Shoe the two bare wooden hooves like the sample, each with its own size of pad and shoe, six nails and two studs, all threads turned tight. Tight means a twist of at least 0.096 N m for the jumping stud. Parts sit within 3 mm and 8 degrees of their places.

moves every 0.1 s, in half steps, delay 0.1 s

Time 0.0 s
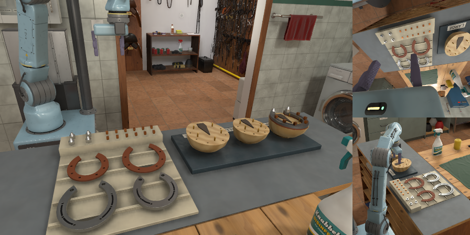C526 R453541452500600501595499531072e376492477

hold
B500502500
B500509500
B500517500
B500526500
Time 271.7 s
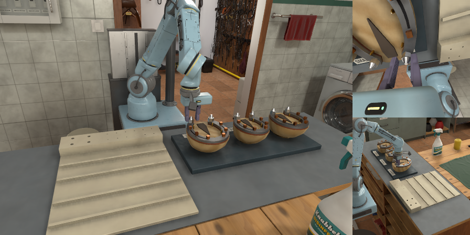C526 R514594438502600502404503474028e504500505

R500500500500496500500
R496500496500478500500
R494498492500452500500
R498498490500424500500
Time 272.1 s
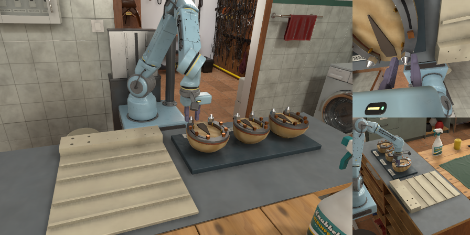C526 R513594437502600502410502456028e501500504

R506500490498402498500
R510502492498392498500
R510500494500390498500
R512500495500390500500
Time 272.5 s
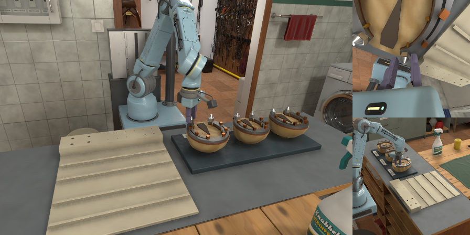C526 R515594436502600502468502405028e496498500

R514500497498394498500
R514500501498392498500
R512500503500390500500
R510500508500388500500
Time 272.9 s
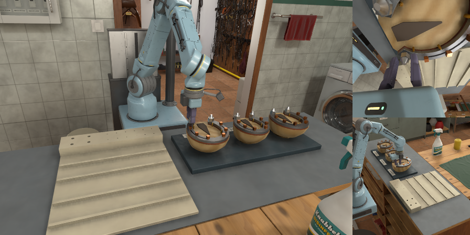C526 R518594436502600501549500413028e491497497

R508502510500392498500
R506500510498392498500
R507500512498388498500
R503500512498390500500
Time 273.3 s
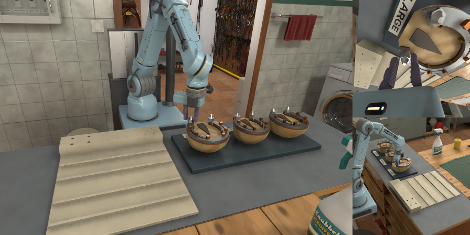C526 R519594438502600501597498477028e487496496

R501500512498390500500
R499500512500394498500
R495500512500394498500
R492500510498396498500
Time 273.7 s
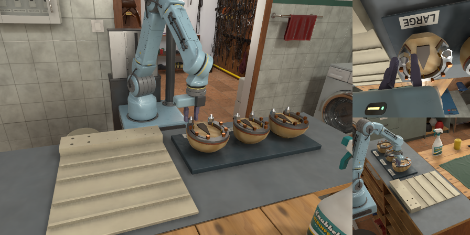C526 R519594441502600502583497556028e482495495

R492500508498398498500
R490500504498398500500
R488500505498400500500e488498501
R488500503500400498500e488498501
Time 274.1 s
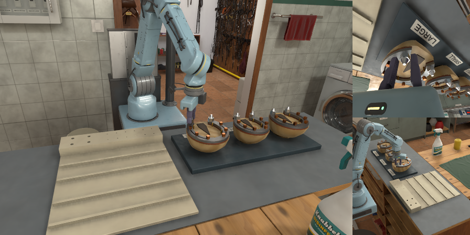C526 R517594442502600501520498598028e479495495

R488500501500400498500
R488500497498400498500
R490500494498400498500
R492500492498402498500
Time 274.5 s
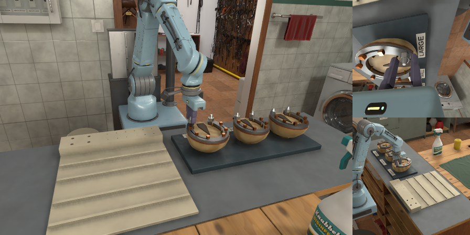C526 R514594442502600502446500584028e475495493

R492500492498400498500
R494500490498400500500
R495500488498400500500
R497500488500400498500
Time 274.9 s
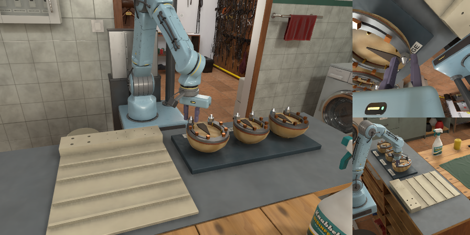C526 R513594439502600501403501523028e472495491

R504500492500416498500
R510502496500436500472
R508500500500466500500
R502498500500488500500
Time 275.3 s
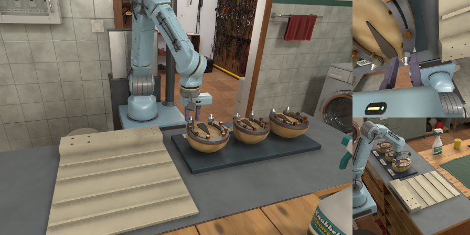C526 R514594438502600502403502475018e471496488

hold
hold
hold
R500500500
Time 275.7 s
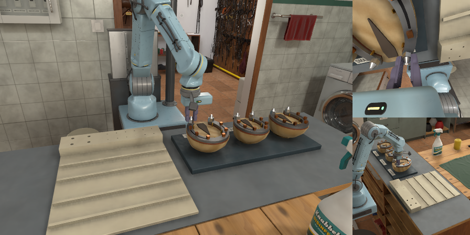C526 R514594438502600502403502474017e471496488

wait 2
R500502500500524500500
R500504502500550500500
R500506506500574500500
R500506506502592502500
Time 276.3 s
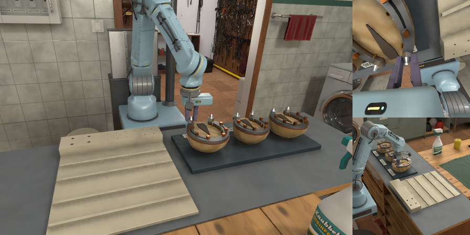C526 R514594439502600501400502499017e472496489

R502508506502600502500
R502508506502602502500
R504508506502600502500
R504508506502602502500
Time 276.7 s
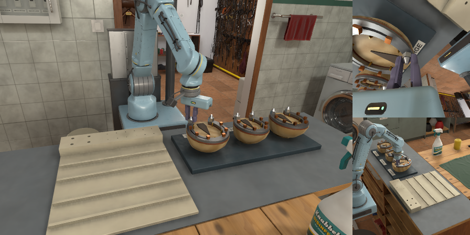C526 R515594440502600501426501567017e475495492

R506508504502604502500
R506508504504604502500
R506508502504602502500
R506508500504602502500
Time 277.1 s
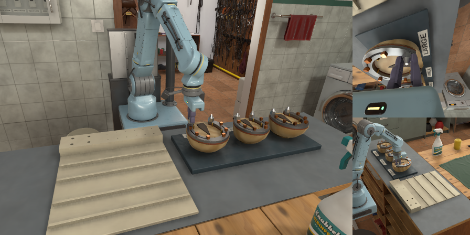C526 R516594441503600501494499600017e478495494

R506508500504606502500
R506508498504608502500
R504508496504608502500
R504508496504608502500e528506505
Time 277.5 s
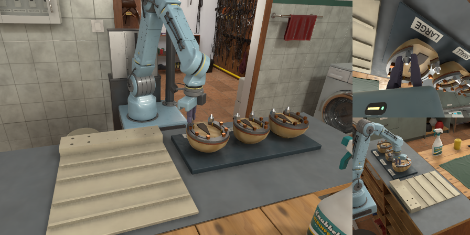C526 R518595440503600500568498574017e482495495

R502508496504606502500
R502508494504610502500
R500508494504612502500
R498508494504612502500
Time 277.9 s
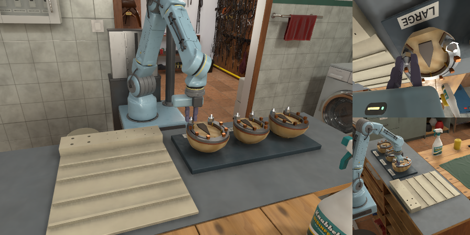C526 R518595438502600501600498500017e487496496

R496508494502610500500
R494508496502610502500
R494508496504612502500
R494506498502610500500
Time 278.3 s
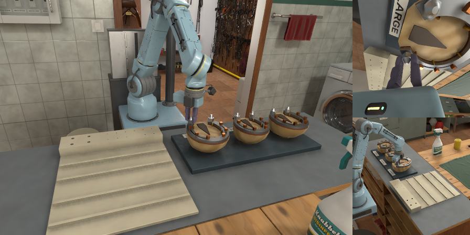C526 R518595437502600501567500426017e491497498

R492506498502614502500
R492506500502614502500
R492506502502612502500
R492506504502612502500
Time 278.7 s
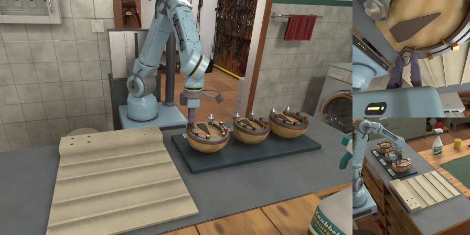C526 R516595436502600501489501401017e496498500

R492506504502614502500
R494504506502612502500
R494504508502608502500
R496502506500590502500
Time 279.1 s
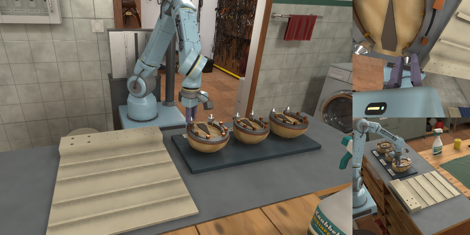C526 R515595437502600501418502442017e502500504

R496500506500568502500e533512516
R498500504502536500500
hold
R498500500500502500500
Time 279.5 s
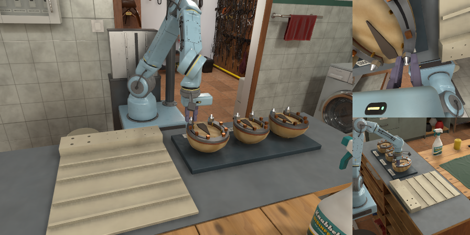C526 R514595438502600501402502481017e506501506

hold
hold
R500500500500500500511
hold
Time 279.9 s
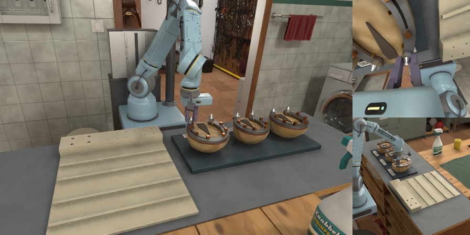C526 R514595438502600501402502481020e506501506

hold
hold
R500500500500496500500
R496498498500478500500
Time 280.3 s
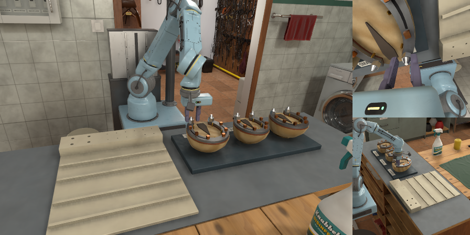C526 R514595438502600501402502480028e506501506

R494498494500456500500
R496498490500426500500
R504500490500404500500
R508500490500392498500
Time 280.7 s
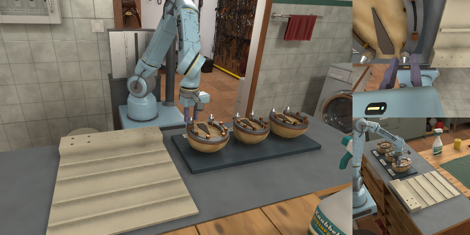C526 R514595437502600502426502433028e501500503

R512502491500392498500
R512500495498390498500
R512500497498392498500
R512500499500392498500
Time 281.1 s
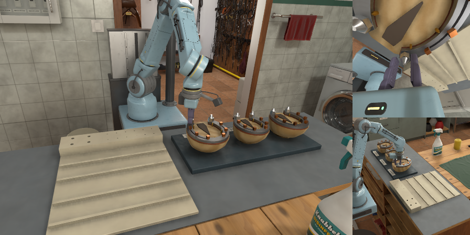C526 R516595435502600501500501400028e495498499

R512500501500392500500
R512500505498392500500
R510500508498390498500
R508500510500392498500
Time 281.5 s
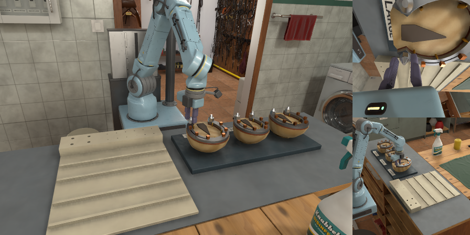C526 R519595436502600501575499433028e490497496

R507500512500392500500
R505502514498390500500
R501500514498390498500
R499500512500392498500
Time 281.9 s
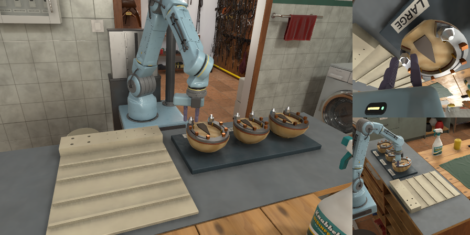C526 R520595439502600501599498511028e486496495

R496500510500394498500
R492500510498394498500
R490500510498394498500
R490500506498396500500
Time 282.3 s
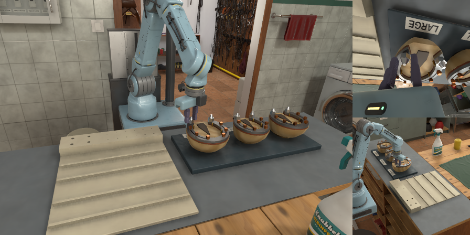C526 R518595442502600502561497579028e481495495

R490500504498396500500
R488500503498398498500
R488500501498398498500e488498501
R488500499500398498500
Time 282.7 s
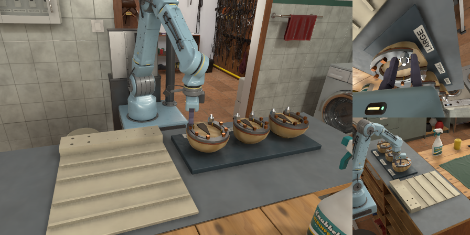C526 R516595442502600501487499599028e478495494

R490500496500400498500
R490500492498402498500
R492500492498400498500
R494500490498400500500
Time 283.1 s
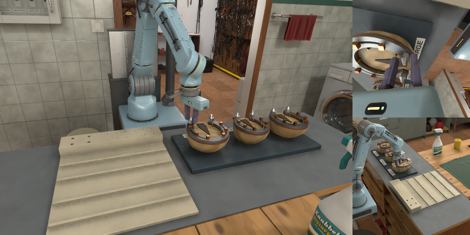C526 R514595441502600502422501562028e474495492

R495500488498400500500
R497500488498398498500
R504500492500418498500
R508500496500440500472
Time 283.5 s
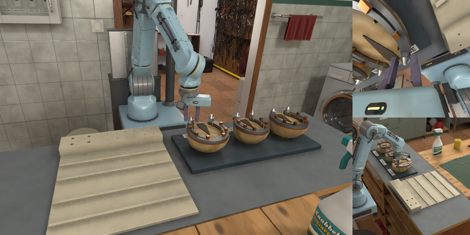C526 R513595439502600501400502495028e472496489

R506500498500468500500
hold
hold
hold
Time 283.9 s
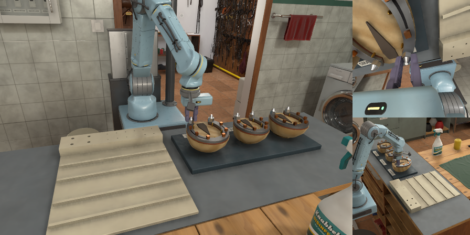C526 R514595438502600502402502480017e471496488

hold
hold
hold
R500502502500524500500
R500504504500550500500
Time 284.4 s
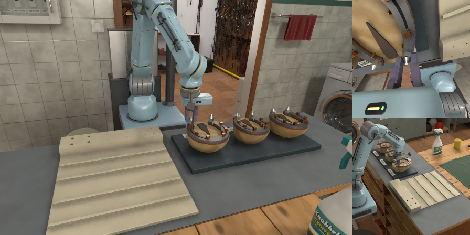C526 R514595439502600502401502488017e472496488

R500506506502574500500
R502508506502594502500
R502508506502602502500
R504508506502606502500
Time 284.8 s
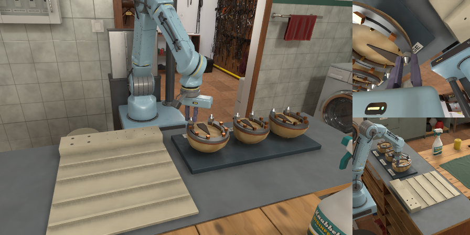C526 R515595440502600501414501552017e474495491

R504508506502604502500
R506508504502604502500
R506508504504608502500
R506508502504606502500
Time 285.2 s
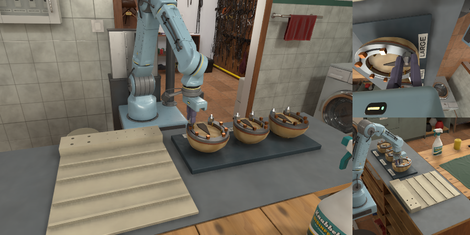C526 R516595441502600501478500597017e477495493

R506508500504604502500
R506508500504606502500
R506508498502606502500
R506508496504606502500e528504505
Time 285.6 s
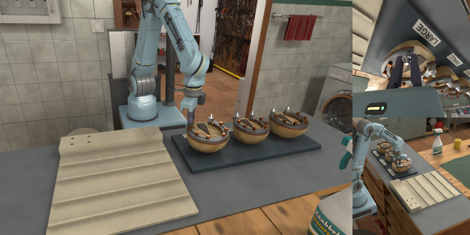C526 R517595440503600500554498584017e481495495

R504508496504604502500
R504508496504606502500
R502508494504610502500
R500508494504612502500
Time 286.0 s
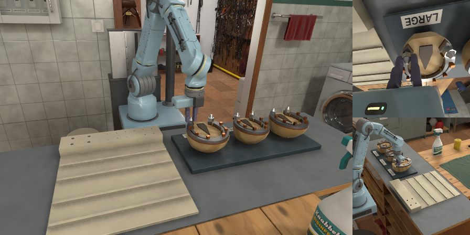C526 R518595439502600501598498519017e486496496

R498508494502612502500
R498508494502610502500
R496508496504610502500
R494508496504612500500
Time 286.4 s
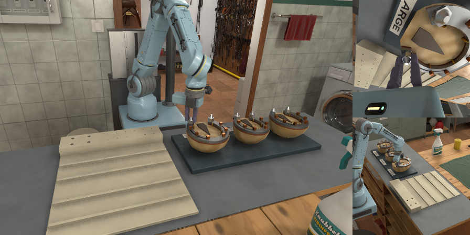C526 R518595437502600501580499440017e490497497

R494508498502612500500
R492506498502610502500
R492506500502612502500
R492506502502610502500
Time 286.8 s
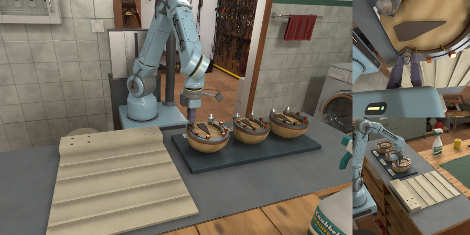C526 R516595436502600501507501400017e495498500

R492506504502610502500
R492506504502612502500
R494506506502608502500
R494504508502612502500
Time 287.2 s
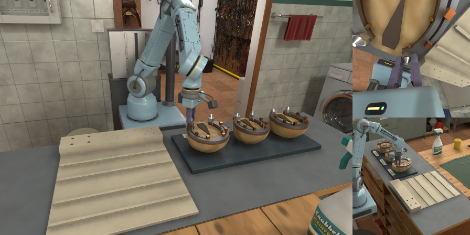C526 R515595437502600501431502427017e501500503

R496502508502600502500e541516520
R496500506502578502500
R498500504502552500500
R498500502500522500500
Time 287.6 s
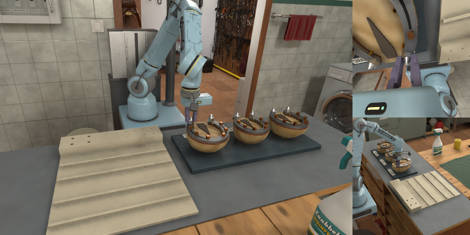C526 R514595438502600502402502478017e507502507

R500500502500506500500
hold
hold
R500500500500500500511
hold
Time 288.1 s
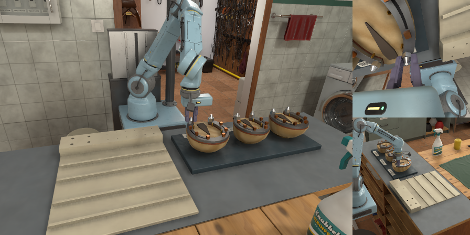C526 R514595438502600501402502481017e508502507

hold
hold
R498500498500488500500
R494498496500468500500
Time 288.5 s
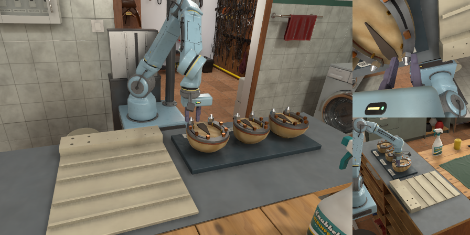C526 R514595438502600501402502480028e507502507

R494498492500440500500
R500498490500412498500
R505500488500396498500
R510500492498392498500
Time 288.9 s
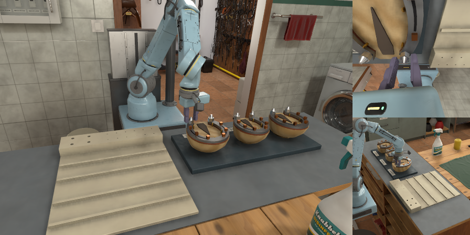C526 R514595437502600502425503434028e501500502

R512502493498390498500
R512500495500392500500
R512500497500390500500
R514500501500392498500
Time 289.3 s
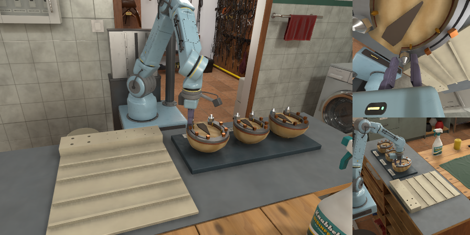C526 R516595435502600502499502400028e495499498

R512500505498390498500
R510500508498392498500
R508500510500390498500
R508500510500392500500
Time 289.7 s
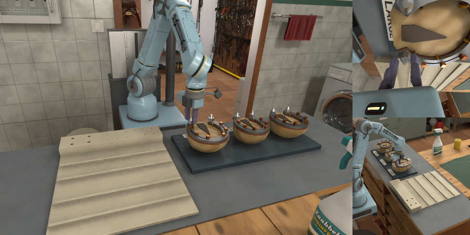C526 R519595437502600501574499432028e490497496

R507500512498390500500
R503500512498392498500
R499500512500390498500
R497500512500390498500
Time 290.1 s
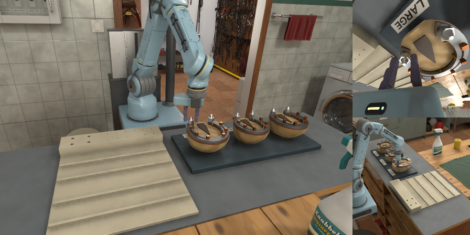C526 R520595439502600501600498509028e486496495

R495500512498390498500
R492500510498394498500
R492500508498398500500
R490500504498396500500
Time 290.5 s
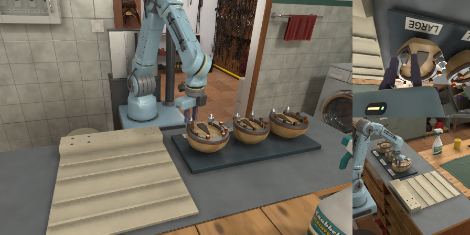C526 R518595441502600502561497579028e481495495

R488500505498396498500
R488500501500396498500e488498499
R488500499500400498500
R490500496498400498500
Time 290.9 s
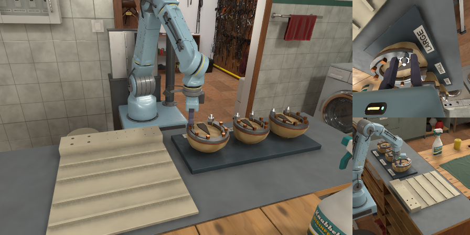C526 R516595442502600502487498599028e478495494

R488500495498400498500
R492500494498402498500
R492500492498402498500
R494500490498398500500
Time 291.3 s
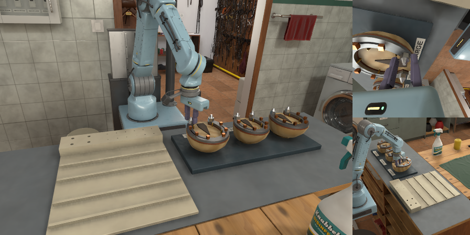C526 R514595441502600501422501563028e474495492

R495500488498396500500
R501500488500406498500
R506500492500428498500
R508502496500454500472
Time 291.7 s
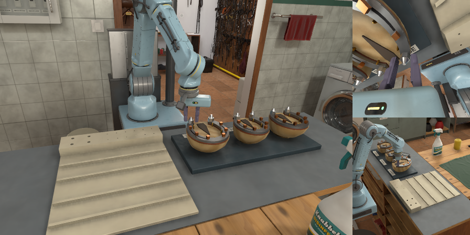C526 R513595439502600502400502495028e472496489

R506500500500480500500
hold
hold
R500500500
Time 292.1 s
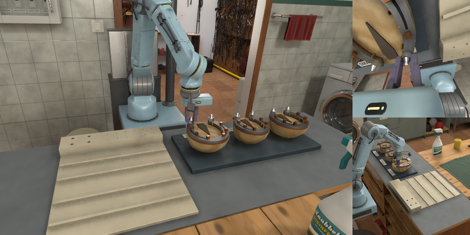C526 R514595438502600502402502481017e472496488

hold
hold
hold
R500504502500524500500
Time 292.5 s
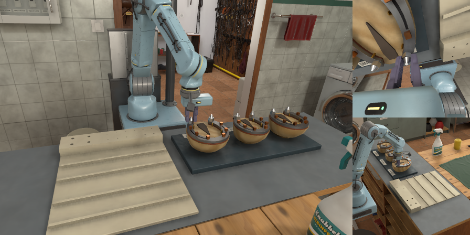C526 R514595438502600502402502481017e472496488

R500506504500550500500
R500510506502574502500
R500512506502594502500
R502512506502602502500
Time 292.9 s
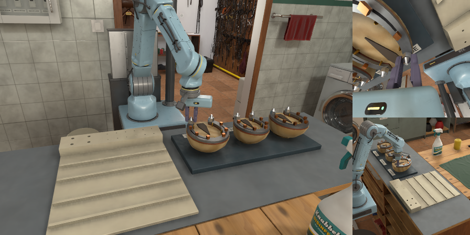C526 R514595439502600501406502534017e474496490

R504512506502604502500
R504512506502608502500
R506512504504608502500
R506512502504606502500
